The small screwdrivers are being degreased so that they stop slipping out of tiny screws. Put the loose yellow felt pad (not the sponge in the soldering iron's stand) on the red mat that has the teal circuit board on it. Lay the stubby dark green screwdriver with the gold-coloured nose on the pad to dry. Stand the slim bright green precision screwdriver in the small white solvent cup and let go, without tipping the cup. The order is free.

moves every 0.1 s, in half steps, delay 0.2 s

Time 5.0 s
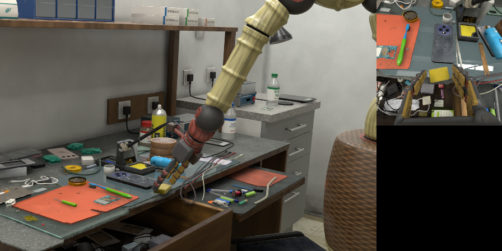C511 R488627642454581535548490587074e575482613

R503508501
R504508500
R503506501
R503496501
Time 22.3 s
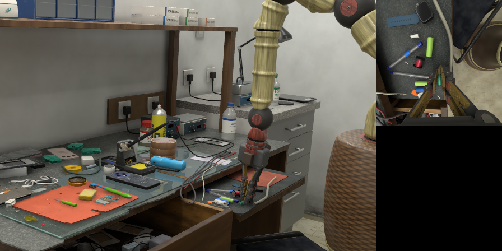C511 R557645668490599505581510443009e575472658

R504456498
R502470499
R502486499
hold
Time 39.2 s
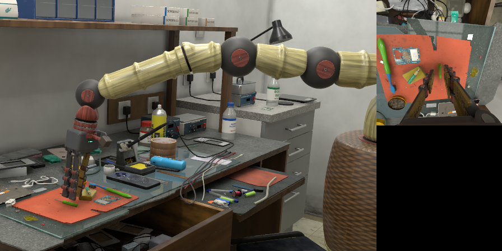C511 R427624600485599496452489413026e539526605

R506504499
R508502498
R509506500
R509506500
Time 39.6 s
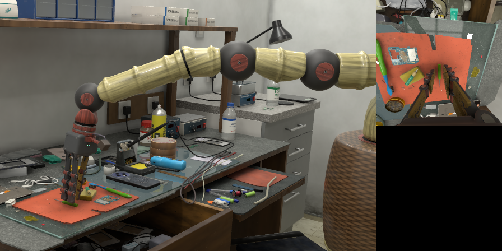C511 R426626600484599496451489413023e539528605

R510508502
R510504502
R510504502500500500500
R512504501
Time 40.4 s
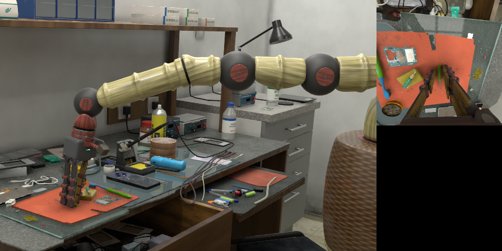C511 R426629600485599496451489413023e539534605

hold
hold
hold
R513496500
R513498500500500500485
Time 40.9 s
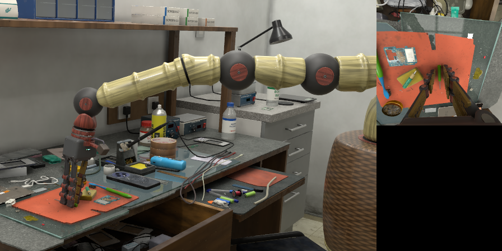C511 R426629600485599496451489413023e539533605

hold
hold
hold
hold
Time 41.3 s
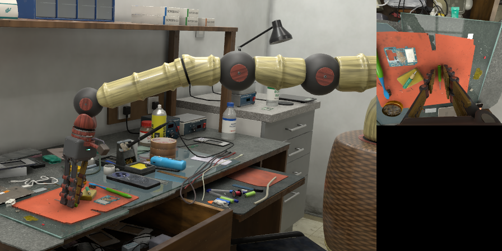C511 R426629600485599496451489413019e539534605

hold
R511492499
R511488499
R512478501501500502497
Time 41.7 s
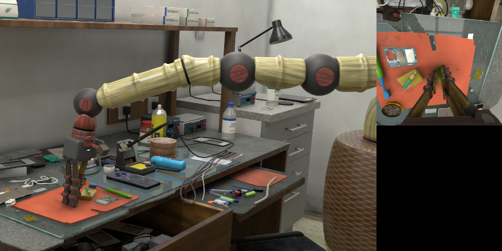C511 R426630600485599496451489413009e539534605

R510458502
R510444502
R512450501
R512466501
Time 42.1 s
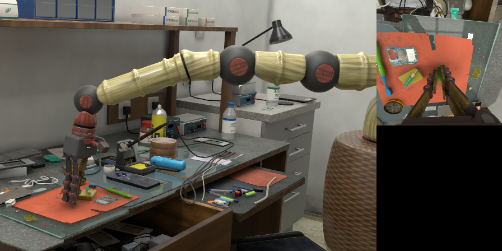C511 R426623600485599496451489413009e539526605

R509484500
hold
R509496500
hold
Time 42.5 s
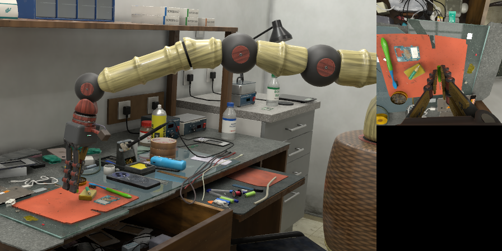C511 R426619600485599496451489413008e539522605

hold
hold
hold
R507478505504496503500
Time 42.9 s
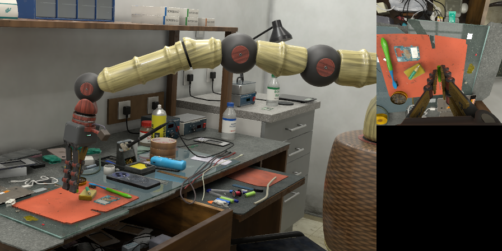C511 R426619600485599496451489413008e539522605

R507462514509492504500
R507460528521482510500
R512476541533470512500
R510484546540464513500
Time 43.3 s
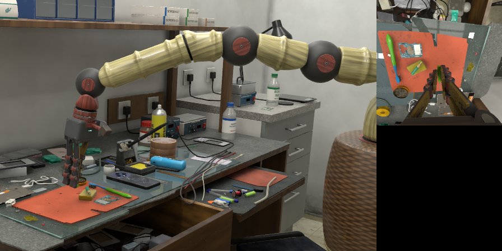C511 R426614604480598505461497408008e540512604

R508486552544462511500
R509488554545462509500
R510486555546462506500
R508486556545460500500
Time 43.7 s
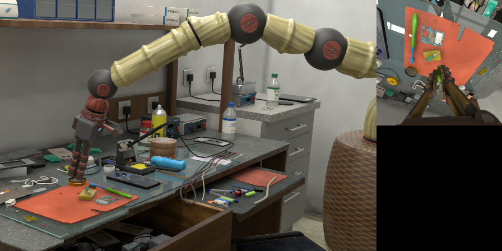C511 R427612615468590528486525404008e543499602

R509486558544460493500
R509484563542460490500
R510486564541460484500
R509484567539460480500
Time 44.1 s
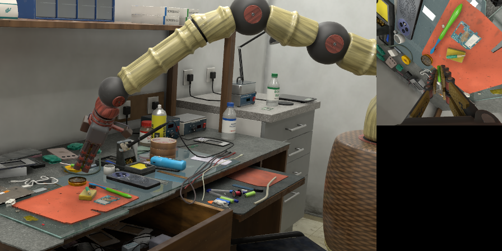C511 R429610626462582542512550414008e544495602

R509484567535460476500
R512486568531460473500
R513486565527460470500
R511486566526458467500
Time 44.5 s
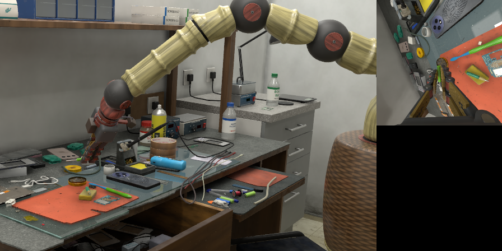C511 R430607642461576552550564442008e545494606

R511484566525460465500
R511486566523460466500
R512486568523458466500
R513484570523458466500
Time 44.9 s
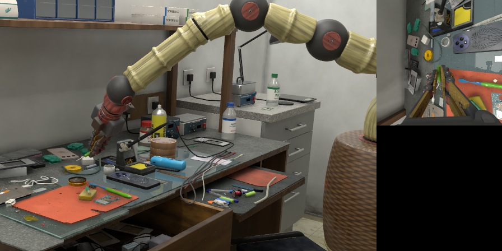C511 R432605657465576554579555473008e545494613

R511484571521458467500
R511484571521458467500
R512486572521458467500
R512484572519458468500
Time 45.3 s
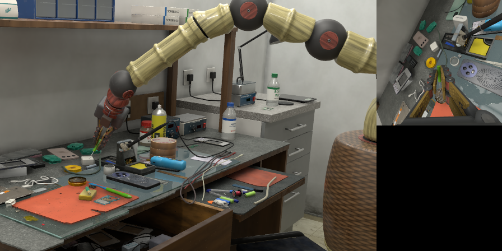C511 R434603670467576556593537504008e546493621

R512486572519456468500
R511500566519458470500
R510518555515462472500
R506532530512472480500
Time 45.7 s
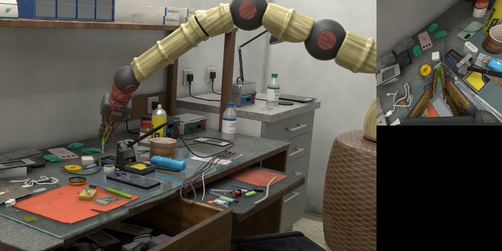C511 R436603687468576556591509541008e547494629

R504532512508484489500
R504518500
R504502500
hold
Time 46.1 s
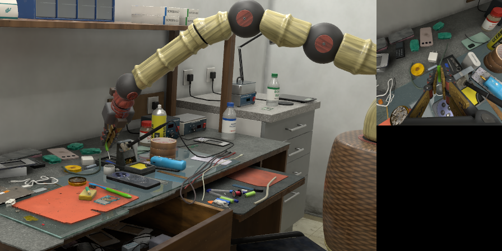C511 R436609690468576556587500550008e546499631

R506496499500500500500
hold
R503500496
R503504496
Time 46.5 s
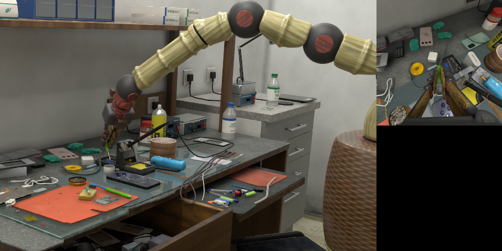C511 R436608690468576556587500550008e546499631

R503508496500498500500
R502506499
R504506498
R503506496498500501500
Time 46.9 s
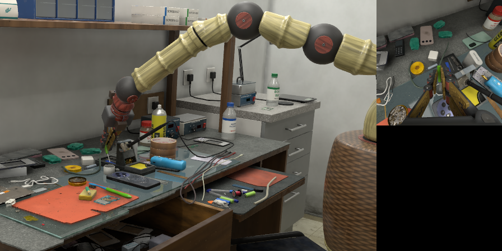C511 R435611689467576556586499551008e545500631

R503508496
R504506498497500499500
R504506500496500497500
R504506500496498497500
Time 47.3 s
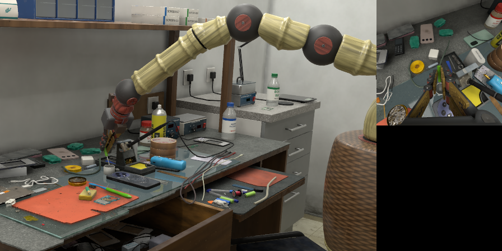C511 R435613688468577555586500551008e545502631

R506508499495498498500
R505506497
R504506498497500499500
R504506498496500497500
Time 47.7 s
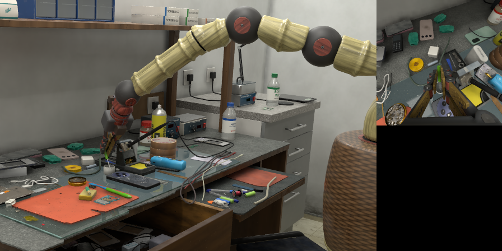C511 R435616688469579552586500552008e545503632

R504506500495502498500
R504506500495500498500
R506506499496500497500
R504504500496500497500
